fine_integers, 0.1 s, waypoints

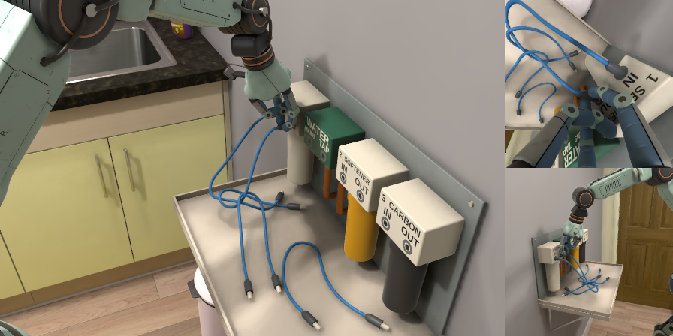R 548 350 1054, 33 5 -94, 93 15 33, 19, tips 0 28 102, 13 0 147, -11 0 147. Camera 270 -487 1564, 20 79 -58, 97 -26 -2
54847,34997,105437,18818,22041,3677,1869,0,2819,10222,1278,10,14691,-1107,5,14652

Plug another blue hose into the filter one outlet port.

55129,35071,105398,18829,21849,3819,468,0,2808,10127,792,347,14403,-638,289,14341
